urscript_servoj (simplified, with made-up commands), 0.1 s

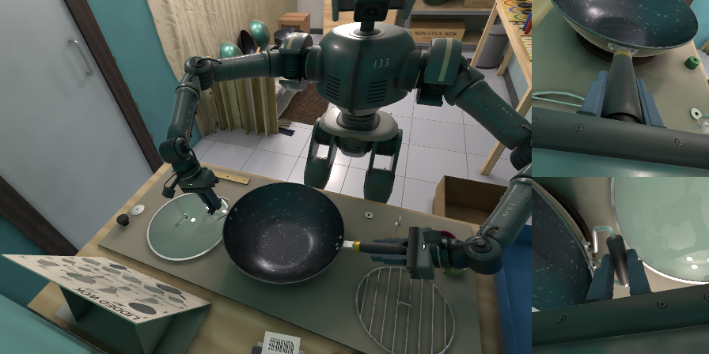R joints 101 53 -117 76 -59 69 -167, 531 -313 108, 0 34 -94, 1 -94 -34, 17. L joints 66 49 -80 75 -34 61 -91, 523 156 104, 1 -91 -42, -100 -2 1, 31. Torso joints 352. Base. Camera 954 111 748, -63 -35 -69, -40 91 -10
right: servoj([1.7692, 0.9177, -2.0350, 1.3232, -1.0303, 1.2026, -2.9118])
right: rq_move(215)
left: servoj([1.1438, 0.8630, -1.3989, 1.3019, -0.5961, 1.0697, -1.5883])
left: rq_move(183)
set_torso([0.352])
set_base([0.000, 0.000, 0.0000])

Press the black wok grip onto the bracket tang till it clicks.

right: servoj([1.7660, 0.9153, -2.0318, 1.3238, -1.0204, 1.2053, -2.9157])
right: rq_move(226)
left: servoj([1.1451, 0.8712, -1.3958, 1.3001, -0.5960, 1.0841, -1.5902])
left: rq_move(255)
set_base([0.000, 0.000, 0.0004])
